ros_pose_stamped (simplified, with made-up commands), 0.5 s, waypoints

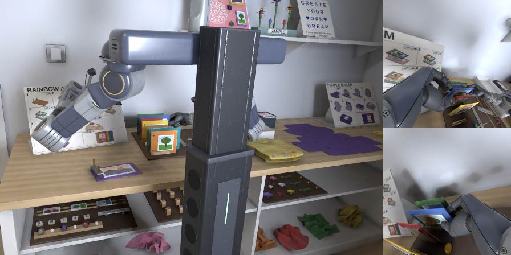R 606 -219 72, 18 89 -42, 98 -19 3, 1, tips 15 39 124, 23 54 125, 7 54 125, -10 40 60, -21 40 54. L 582 42 211, -18 -89 -43, -98 20 0, 17, tips 15 -31 125, 24 -63 126, 6 -63 125, -10 -40 66, -21 -39 60. Base. Camera -763 532 556, 79 -53 -30, -54 -84 6
right_pose: {position: {x: 0.6060, y: -0.2186, z: 0.0716}, orientation: {x: -0.647, y: -0.542, z: -0.421, w: 0.333}}
right_gripper: {position: 0.0006}
right_thumb: {thumb_x: 0.0149, thumb_y: 0.0387, thumb_z: 0.1239}
right_index: {index_x: 0.0230, index_y: 0.0543, index_z: 0.1252}
right_middle: {middle_x: 0.0067, middle_y: 0.0544, middle_z: 0.1255}
right_ring: {ring_x: -0.0098, ring_y: 0.0400, ring_z: 0.0598}
right_little: {little_x: -0.0213, little_y: 0.0402, little_z: 0.0543}
left_pose: {position: {x: 0.5822, y: 0.0416, z: 0.2108}, orientation: {x: 0.534, y: -0.654, z: 0.339, w: 0.415}}
left_gripper: {position: 0.0170}
left_thumb: {thumb_x: 0.0146, thumb_y: -0.0308, thumb_z: 0.1247}
left_index: {index_x: 0.0239, index_y: -0.0628, index_z: 0.1257}
left_middle: {middle_x: 0.0059, middle_y: -0.0628, middle_z: 0.1252}
left_ring: {ring_x: -0.0097, ring_y: -0.0401, ring_z: 0.0663}
left_little: {little_x: -0.0211, little_y: -0.0387, little_z: 0.0599}
base: {forward: 0.0000, left: 0.0000, turn_left: 0.000}

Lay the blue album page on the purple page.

right_pose: {position: {x: 0.6055, y: -0.2197, z: 0.0811}, orientation: {x: -0.650, y: -0.537, z: -0.422, w: 0.334}}
right_gripper: {position: 0.0000}
right_thumb: {thumb_x: 0.0171, thumb_y: 0.0590, thumb_z: 0.1153}
right_index: {index_x: 0.0211, index_y: 0.0446, index_z: 0.1212}
right_middle: {middle_x: 0.0055, middle_y: 0.0437, middle_z: 0.1204}
right_ring: {ring_x: -0.0097, ring_y: 0.0417, ring_z: 0.0563}
right_little: {little_x: -0.0216, little_y: 0.0419, little_z: 0.0511}
left_pose: {position: {x: 0.5821, y: 0.0417, z: 0.2109}, orientation: {x: 0.534, y: -0.654, z: 0.339, w: 0.414}}
left_thumb: {thumb_x: 0.0148, thumb_y: -0.0307, thumb_z: 0.1247}
left_ring: {ring_x: -0.0098, ring_y: -0.0401, ring_z: 0.0663}
left_little: {little_x: -0.0208, little_y: -0.0386, little_z: 0.0600}
base: {forward: -0.0002, left: -0.0002, turn_left: 0.000}
